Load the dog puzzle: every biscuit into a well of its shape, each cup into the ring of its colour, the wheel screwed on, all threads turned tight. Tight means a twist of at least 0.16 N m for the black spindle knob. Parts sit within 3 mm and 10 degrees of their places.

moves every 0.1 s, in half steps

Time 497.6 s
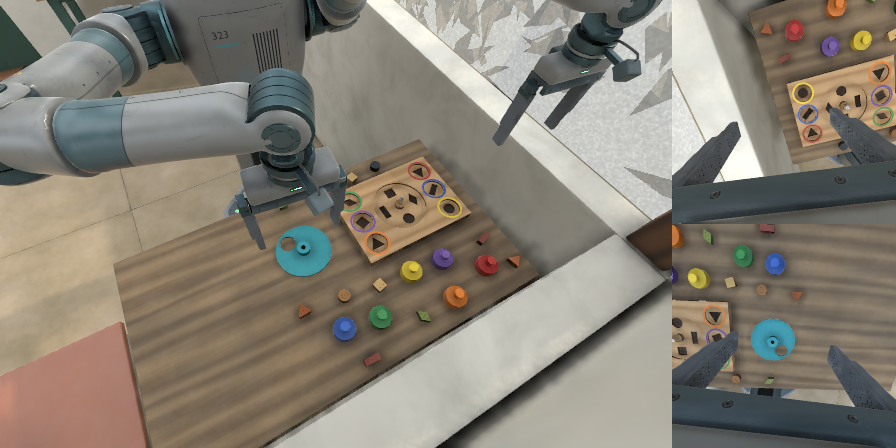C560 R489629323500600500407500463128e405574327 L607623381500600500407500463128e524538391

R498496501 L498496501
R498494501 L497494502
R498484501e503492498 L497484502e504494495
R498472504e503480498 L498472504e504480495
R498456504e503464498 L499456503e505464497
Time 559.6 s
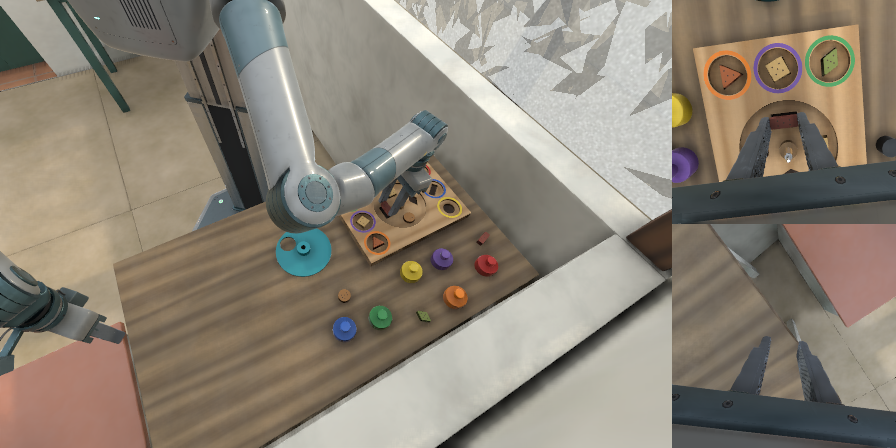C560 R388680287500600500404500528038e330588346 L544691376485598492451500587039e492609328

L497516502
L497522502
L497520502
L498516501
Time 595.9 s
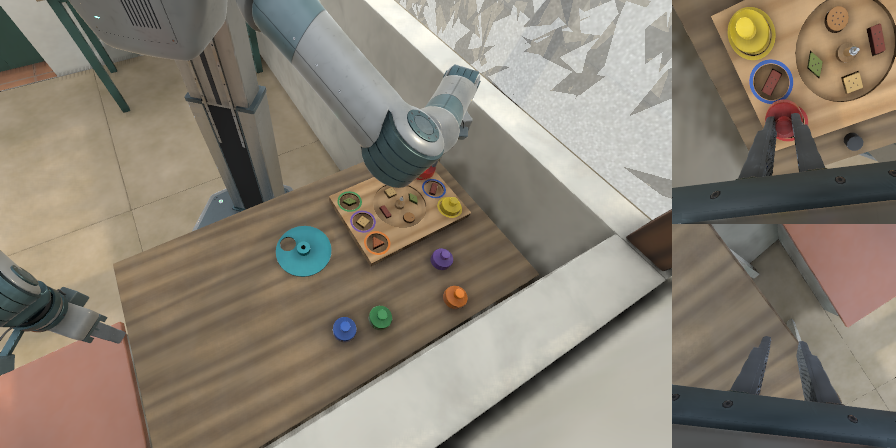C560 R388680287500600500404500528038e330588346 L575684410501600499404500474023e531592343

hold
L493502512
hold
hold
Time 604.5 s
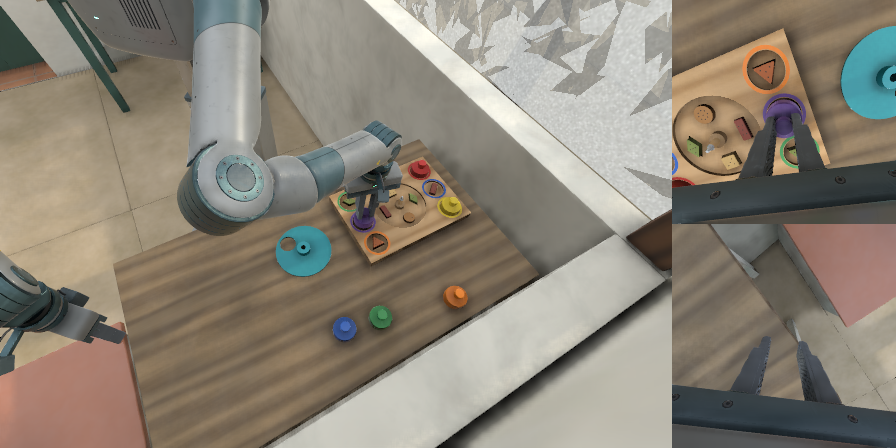C560 R388680287500600500404500528038e330588346 L527686367500600500404500474023e469585316

L498510504
L497516502
L497516502
L497512502
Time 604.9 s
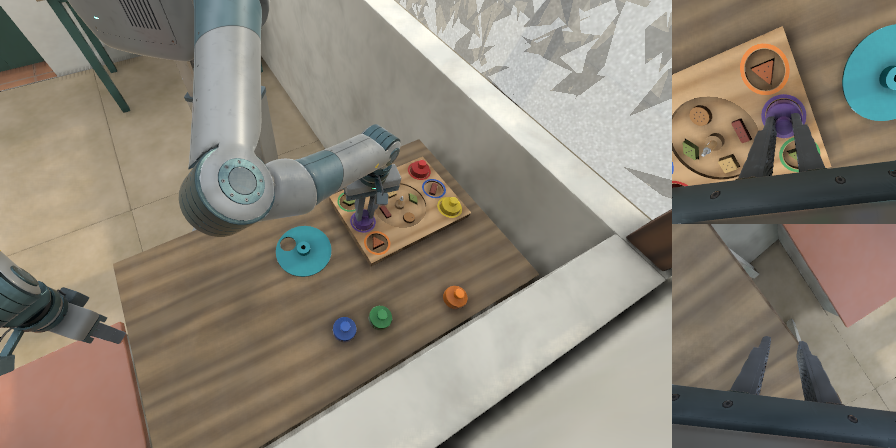C560 R388680287500600500404500528038e330588346 L527688367500600500404500474023e469587316

L499508503
hold
hold
hold
hold
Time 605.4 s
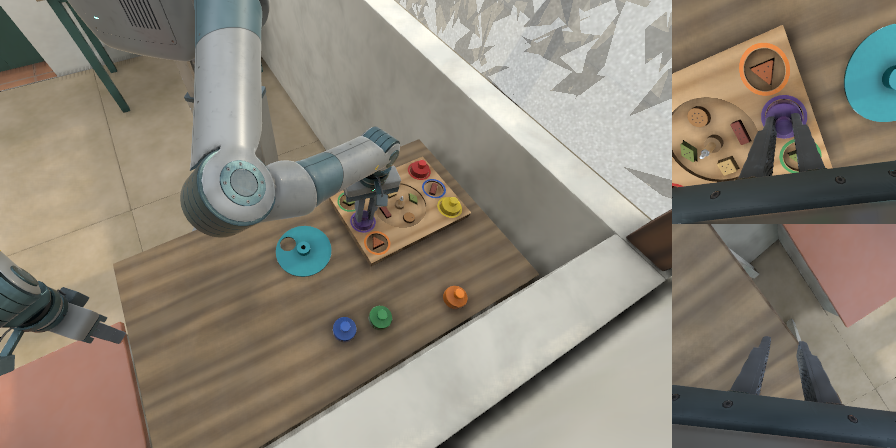C560 R388680287500600500404500528038e330588346 L527690367500600500404500474023e469588316

L498496501500500500514
hold
hold
hold
L498484504
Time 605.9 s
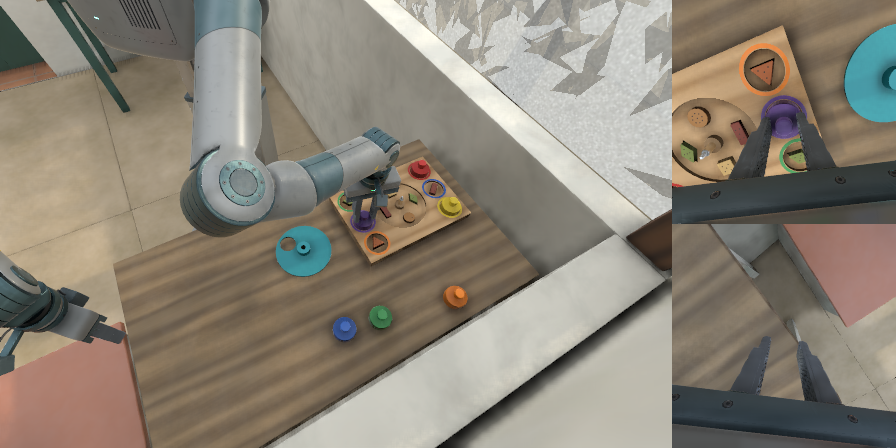C560 R388680287500600500404500528038e330588346 L527690367500600500404500474037e469588316

L497462502
L492446474
L483442425
L475452377
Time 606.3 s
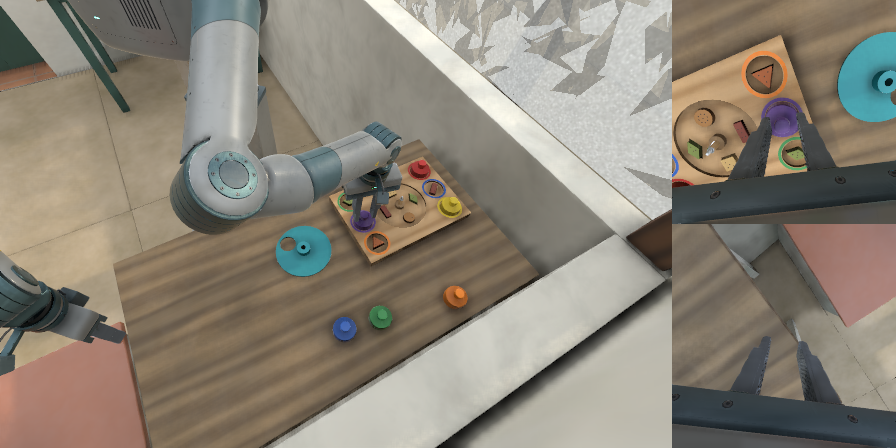C560 R388680287500600500404500528038e330588346 L526683363500600500404500474037e466582315

L469468347
L467484332499500498503
L466498328
L466508328
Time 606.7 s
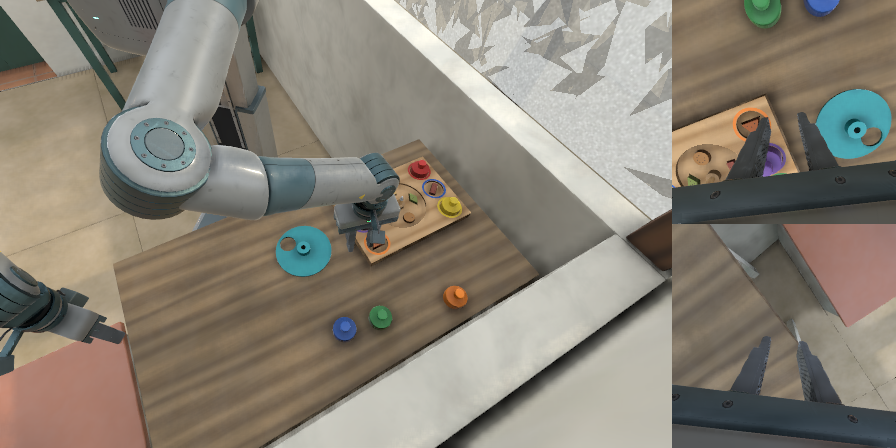C560 R388680287500600500404500528038e330588346 L522680341500600500404500474040e453569313

L466514328
L464518329
L464524332
L467528351
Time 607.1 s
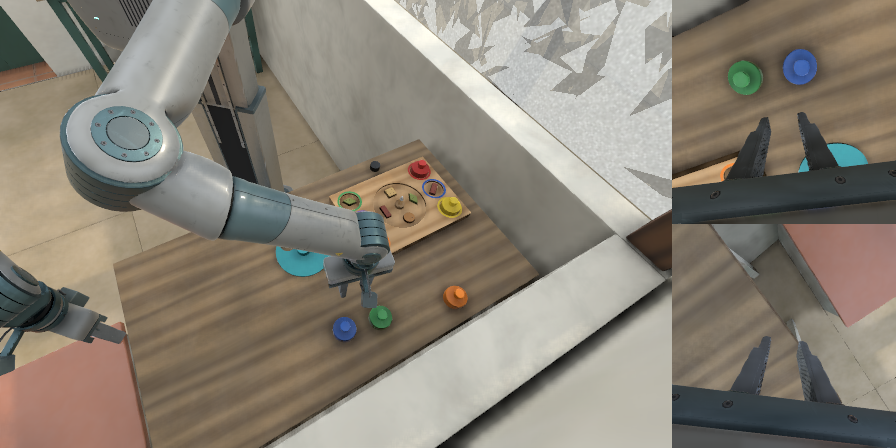C560 R388680287500600500404500528038e331588346 L516684310500600501404500474040e447567314

L476530386
L484524426
hold
hold
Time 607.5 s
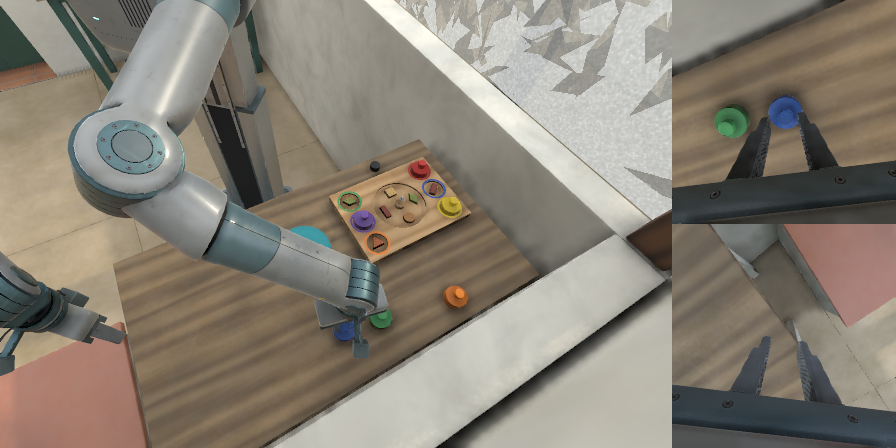C560 R388680287500600500404500528038e330588346 L513688294500600501404500474040e446572314

hold
hold
hold
L497504502
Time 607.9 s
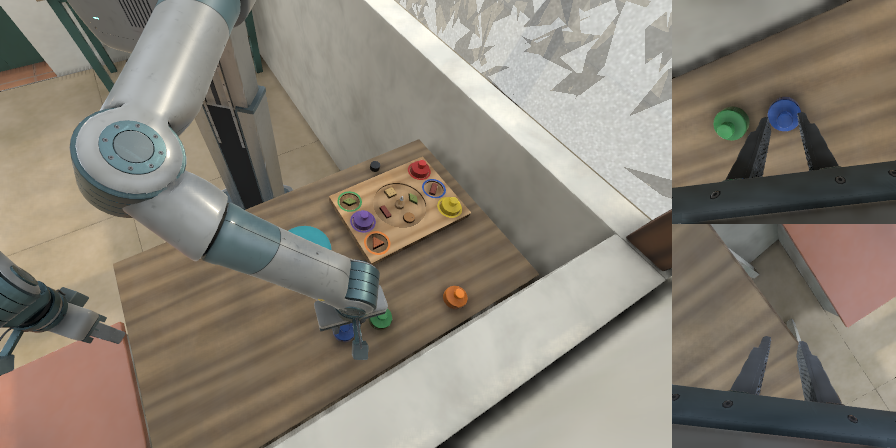C560 R388680287500600500404500528038e330588346 L513689294500600500404500474040e446572314

L498514504
L496524505
L498530504
L498526504
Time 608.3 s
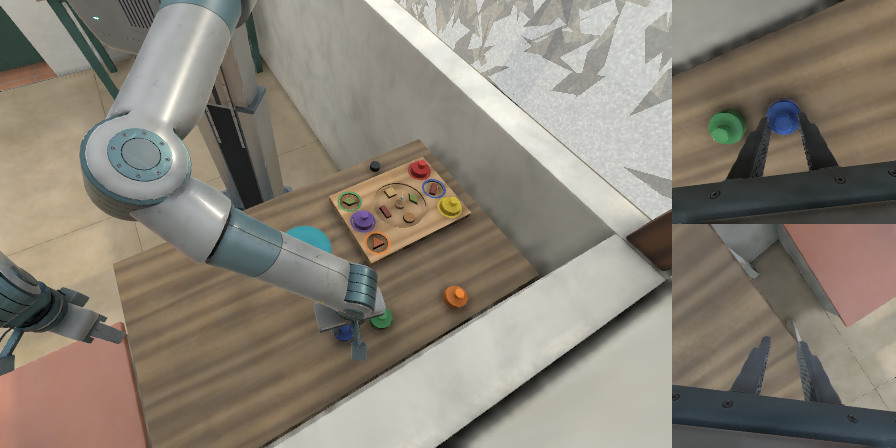C560 R388680287500600500404500528038e330588346 L513693294500600500404500474040e447574315

L499518503
hold
hold
hold
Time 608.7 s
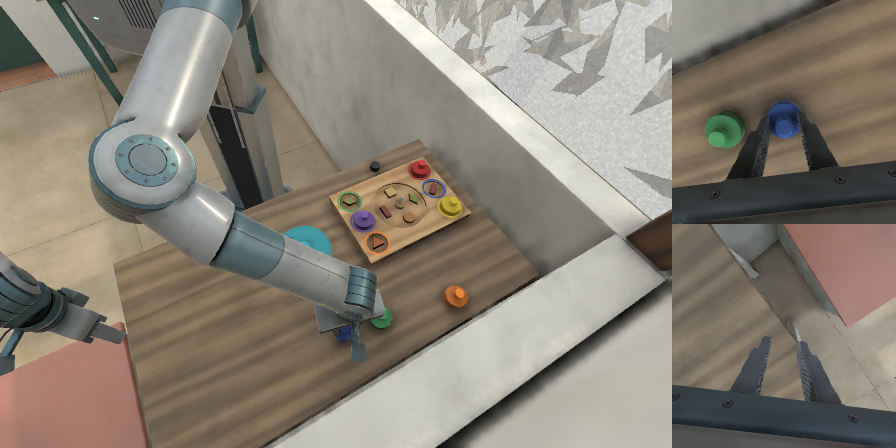C560 R388680287500600500404500528038e330588346 L513695294500600500404500474040e447576315

L498496504500500500479
hold
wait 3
L498496501500500500495
hold
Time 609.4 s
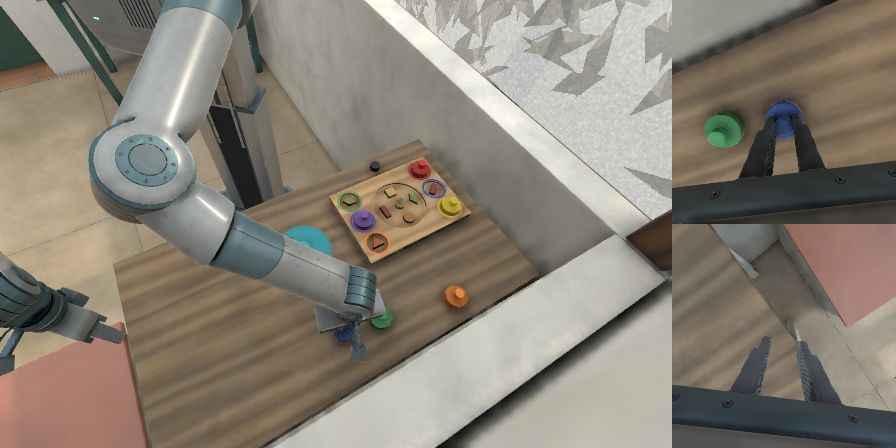C560 R388680287500600500404500528038e330588346 L513695294500600500404500473023e447576315

hold
L499496503
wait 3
L507480514
L518464531
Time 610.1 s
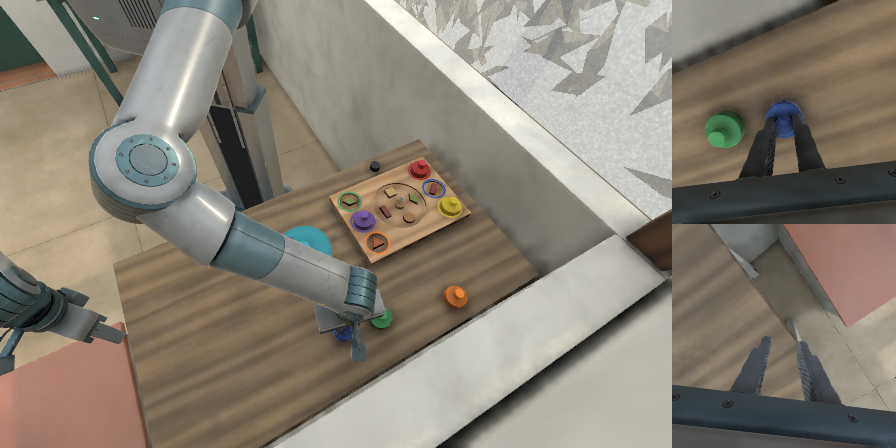C560 R388680287500600500404500528038e330588346 L513695294500600500404500474023e447576315

L543446567
L568440604
L585444633e565470490
L594452647
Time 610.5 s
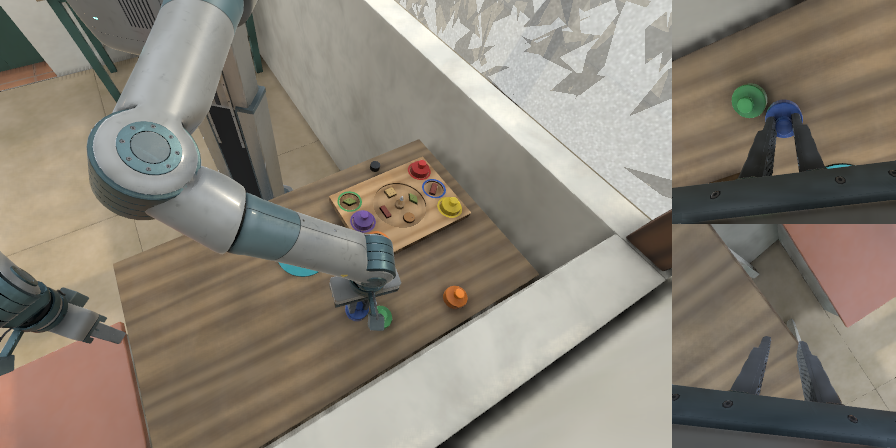C560 R388680287500600500404500528038e330588346 L522687307500600499404500473023e452571313

L599462650
L598470653
L600474652
L598478653
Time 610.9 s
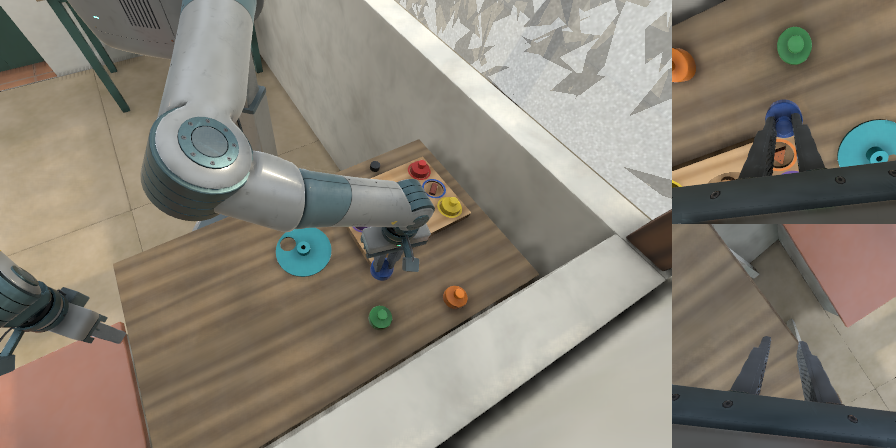C560 R388680287500600500404500528038e331588346 L538682331500600500404500474023e468570313

L599484655
L602488655
L602492655
L601496654
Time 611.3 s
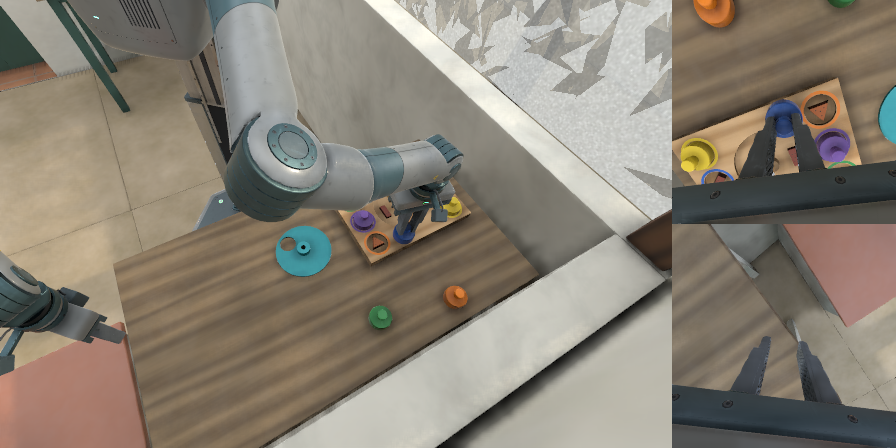C560 R388680287500600500404500528038e330588346 L554680355500600500404500474023e489575317

L599500655
L600504652
L600512652
L596518645
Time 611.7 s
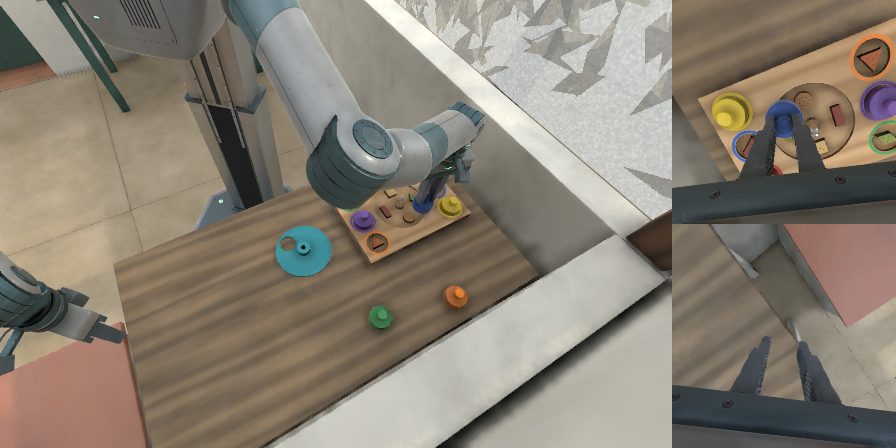C560 R388680287500600500404500528038e330588346 L570681379500600500404500474023e512583327

L579522621
L558520589
L532512551
hold
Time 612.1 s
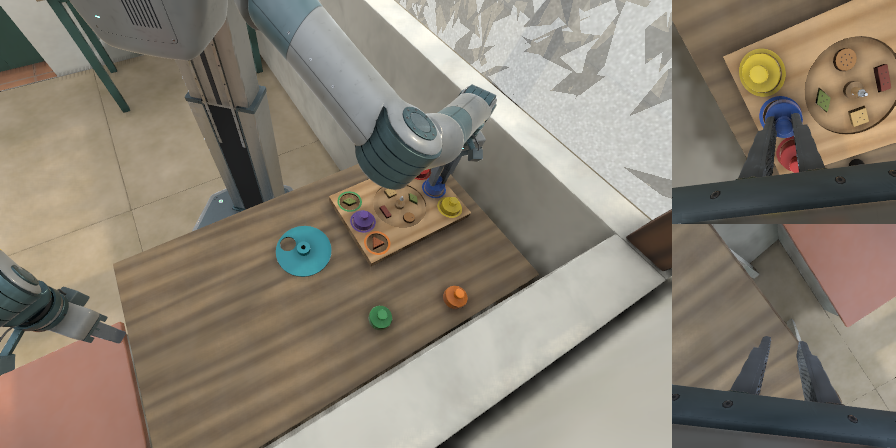C560 R388680287500600500404500528038e330588346 L581685395500600500404500473023e527587338

L502500511
hold
hold
L499496503
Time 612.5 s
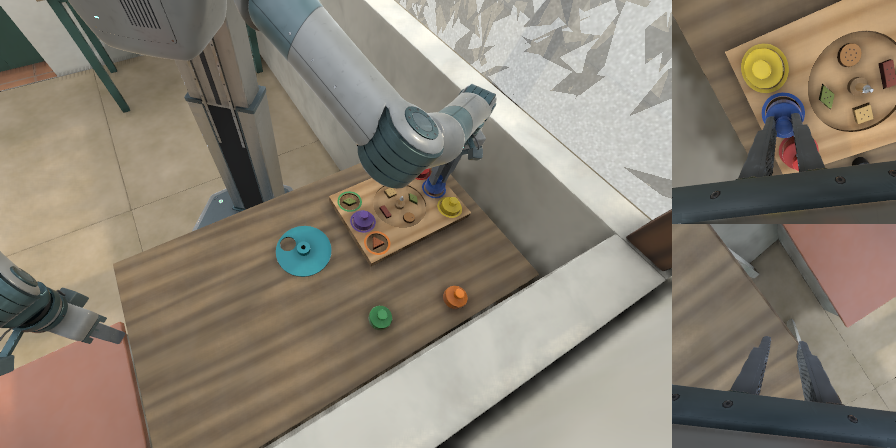C560 R388680287500600500404500528038e330588346 L582686396500600500404500474023e528588339

L499500503
L500506500
L500512500
L500514500
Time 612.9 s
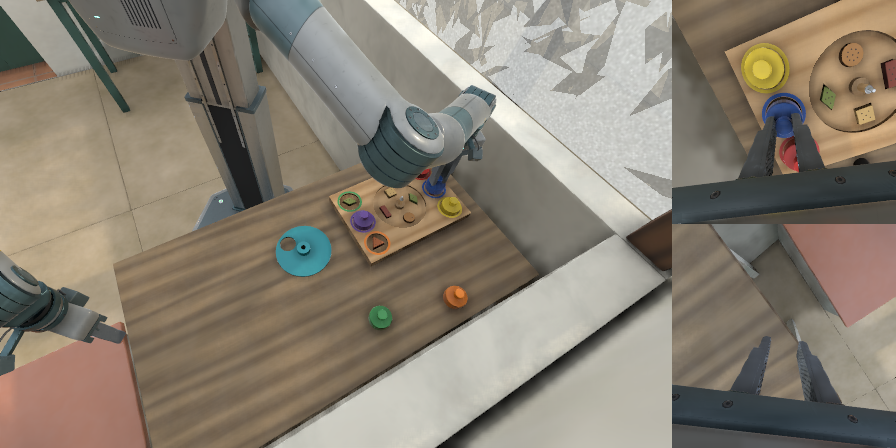C560 R388680287500600500404500528038e330588346 L582687396500600500404500473023e528588339

L498514501
hold
L498504504
hold
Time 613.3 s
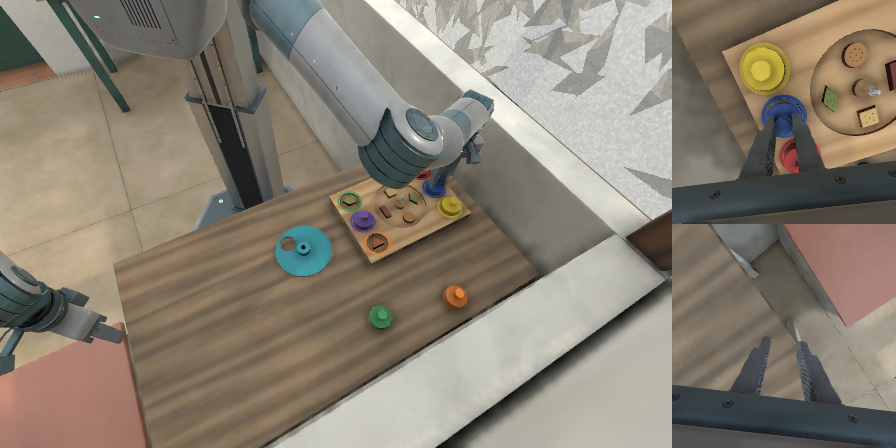C560 R388680287500600500404500528038e330588346 L582689396500600500404500473023e528589340

hold
hold
L498496501500500500514
hold
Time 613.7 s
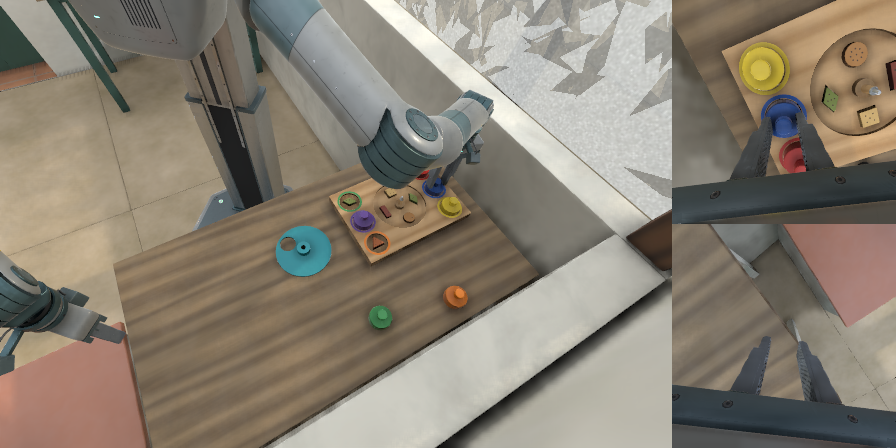C560 R388680287500600500404500528038e330588346 L582689396500600500404500473037e528590340

hold
hold
L499494503
L499476503
L498456494500498500500
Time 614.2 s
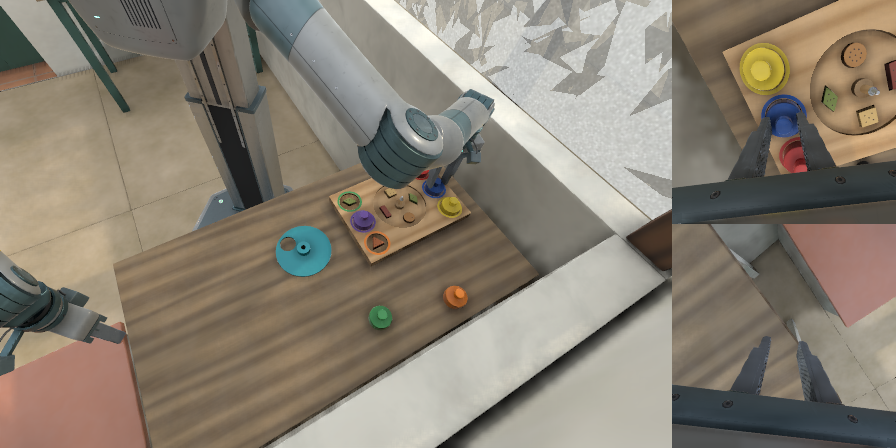C560 R388680287500600500404500528038e330588346 L582688396500600500404500473037e528589340

L500444454500494500500
L500444406500490500500
L500458367500488500500
L501474347500486500503e426470444
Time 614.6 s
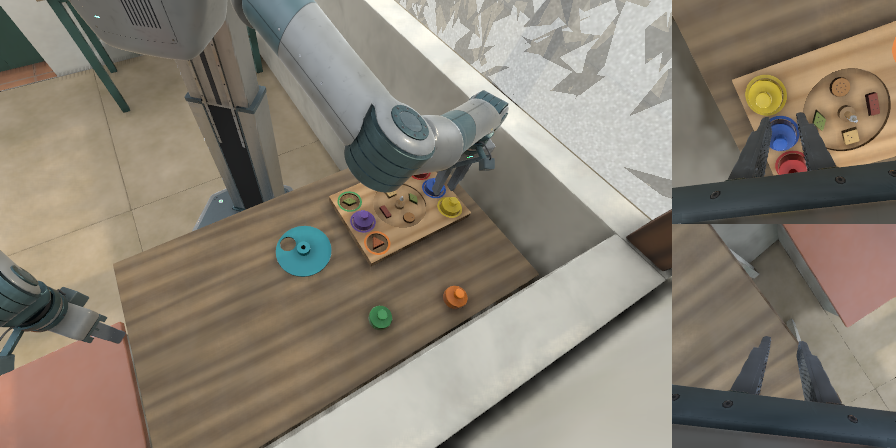C560 R388680287500600500404500528038e330588346 L582680382500600500405500469037e522583333

L503490339500486500500e430484453
L503498336500486500500
L503504336497486499500
L503508336497486499500
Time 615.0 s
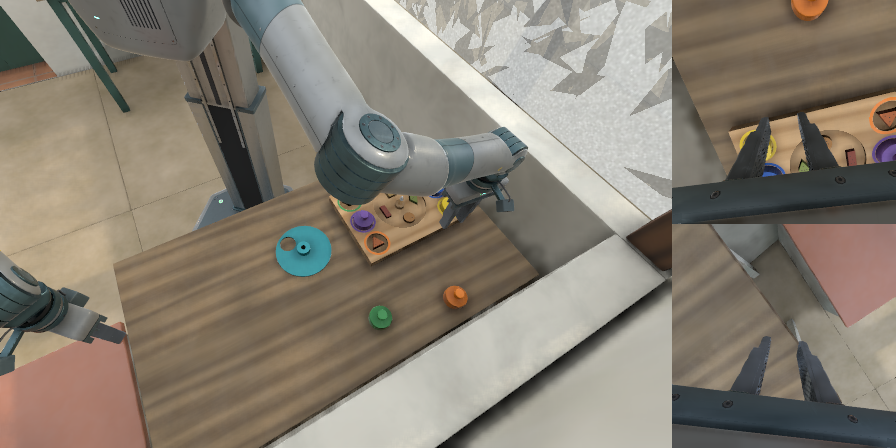C560 R388680287500600500404500528038e330588346 L583680359500600501407500462040e512580326

L501512337497484499500
L500516336499484498500
L501522337499484498500
L502526345499486498500
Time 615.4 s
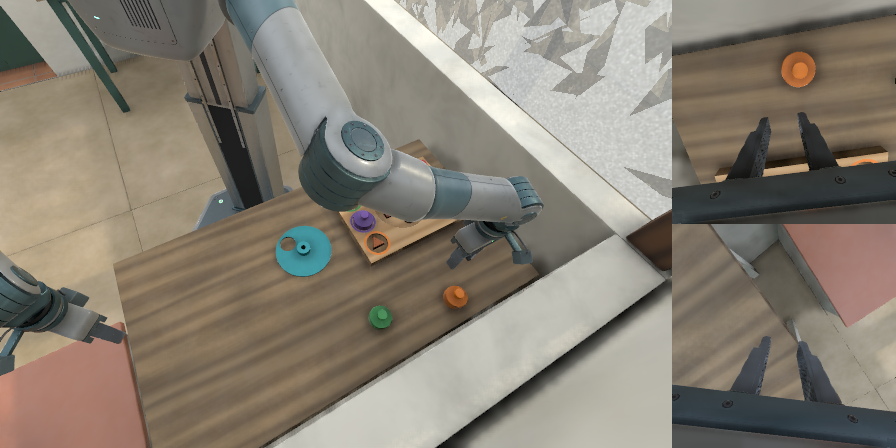C560 R388680287500600500404500528038e330588346 L584684329500600501412500453040e507581324

L501526376497488499500
L498524412
L498516451497494499500
hold
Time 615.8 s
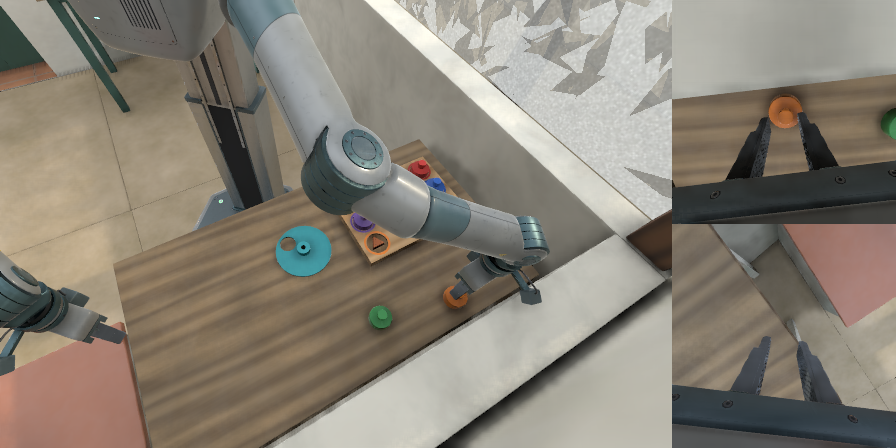C560 R388680287500600500404500528038e330588346 L584688314500600501414500449040e507585325

hold
hold
hold
hold
L499504503
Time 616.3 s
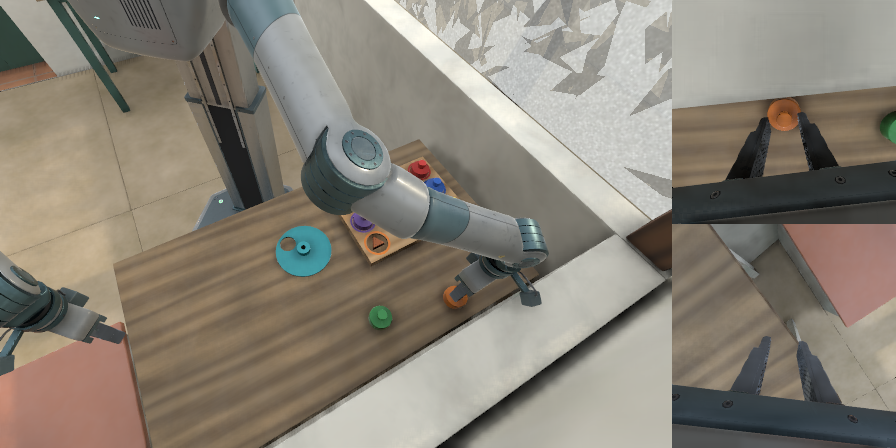C560 R388680287500600500404500528038e330588346 L584689314500600500414500449040e507585325

L498512501
L498524501
L497530502
L498526504
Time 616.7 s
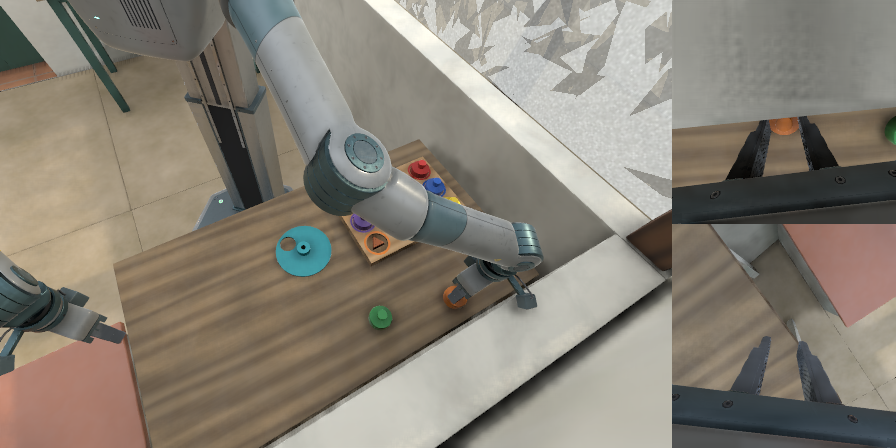C560 R388680287500600500404500528038e330588346 L584693314500600500414500449040e508588326

L498516504
L498506501
hold
hold
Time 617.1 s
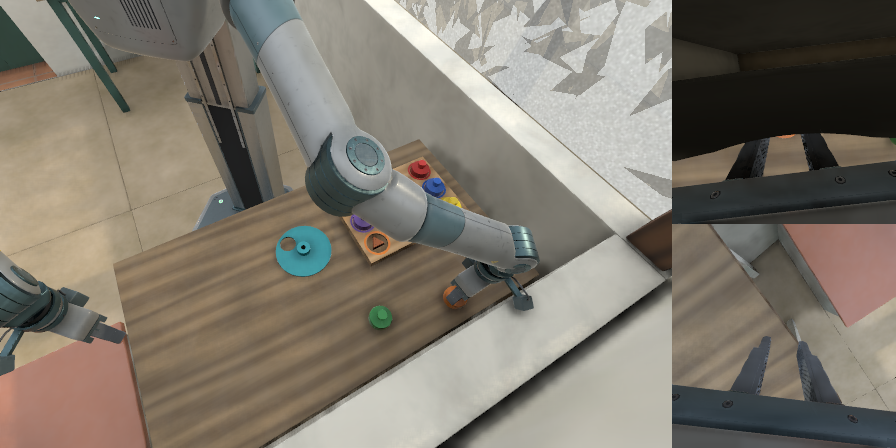C560 R388680287500600500404500528038e330588346 L584695314500600500414500449040e509590327

hold
L498496504500502500479
hold
hold
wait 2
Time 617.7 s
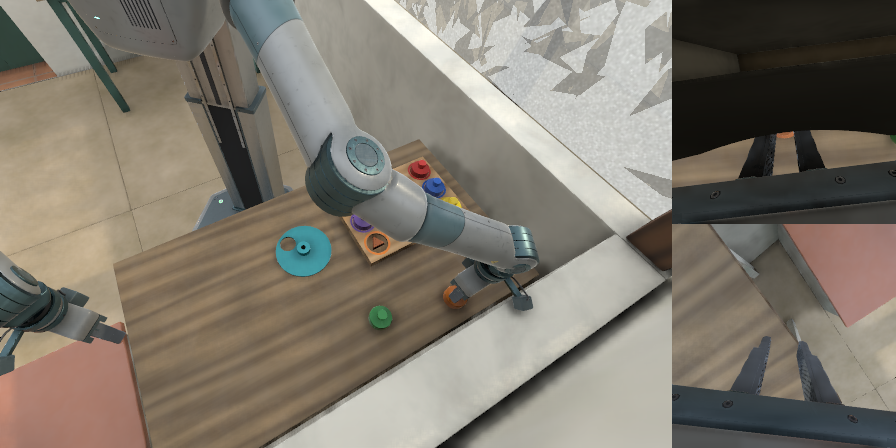C560 R388680287500600500404500528038e330588346 L584695314500600500414500450023e509590327

L498494501500500500495
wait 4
L498496504
hold
L496494505
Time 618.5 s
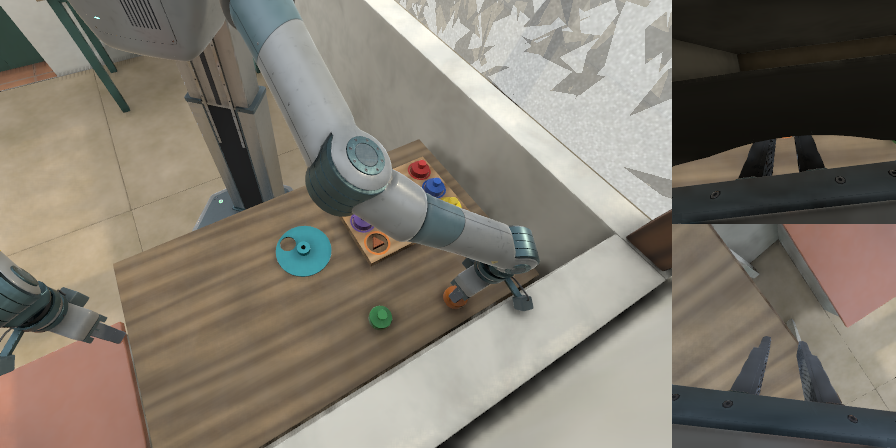C560 R388680287500600500404500528038e330588346 L584695314500600500414500450023e509590327

L496494505
hold
hold
hold
L488480511
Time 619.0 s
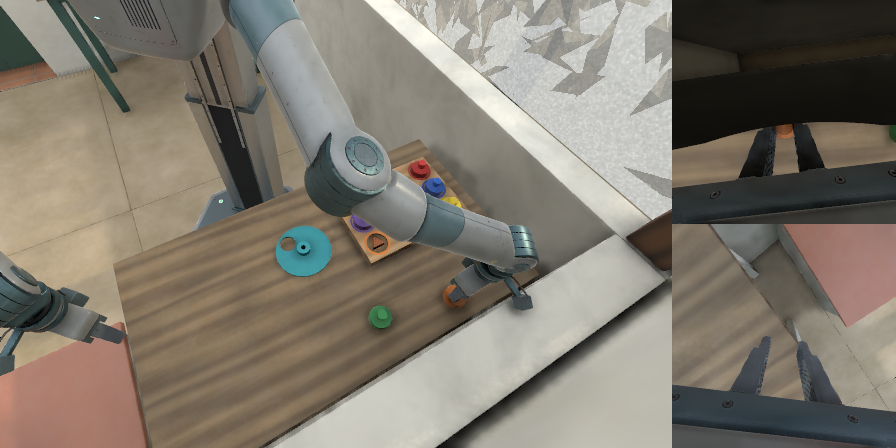C560 R388680287500600500404500528038e330588346 L584695314500600500414500450023e508590327

L473464521
L439448546
L408442571
L383442591
